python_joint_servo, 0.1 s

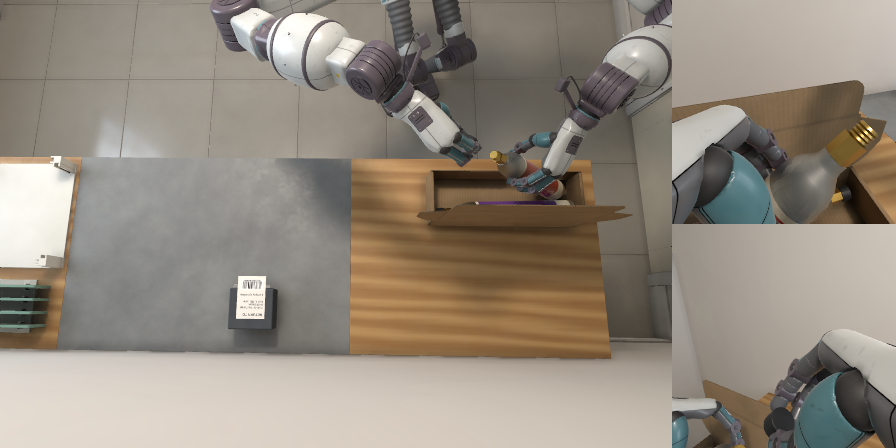R joints -12 93 76 117 101 -48 48, 678 -356 382, 28 63 -73, 95 -9 29, 16, tips 21 40 153, 34 79 155, 9 73 154. L joints 121 22 -68 99 74 -67 61, 748 -198 215, -21 -44 -87, -91 42 0, 53, tips 22 -20 153, 33 -93 155, 9 -94 154. Torso joints 268. Base. Camera 892 -723 1234, -18 5 -98, 39 92 -2
right.servo_j([-0.202, 1.628, 1.332, 2.036, 1.757, -0.838, 0.835])
right.gripper.move(0.016)
right.move_thumb(0.021, 0.040, 0.153)
right.move_index(0.034, 0.079, 0.155)
right.move_middle(0.009, 0.073, 0.154)
left.servo_j([2.115, 0.379, -1.186, 1.720, 1.291, -1.164, 1.068])
left.gripper.move(0.053)
left.move_thumb(0.022, -0.020, 0.153)
left.move_index(0.033, -0.093, 0.155)
left.move_middle(0.009, -0.094, 0.154)
torso.move(0.268)
base.move(0.000, 0.000, 0.000)

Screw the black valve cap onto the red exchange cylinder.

right.servo_j([-0.228, 1.613, 1.314, 1.993, 1.989, -0.722, 0.394])
right.gripper.move(0.001)
right.move_thumb(0.027, 0.073, 0.139)
right.move_index(0.030, 0.056, 0.146)
right.move_middle(0.008, 0.061, 0.148)
left.servo_j([2.109, 0.382, -1.182, 1.719, 1.295, -1.158, 1.068])
left.gripper.move(0.038)
left.move_thumb(0.024, -0.059, 0.143)
left.move_index(0.031, -0.073, 0.150)
left.move_middle(0.009, -0.075, 0.149)
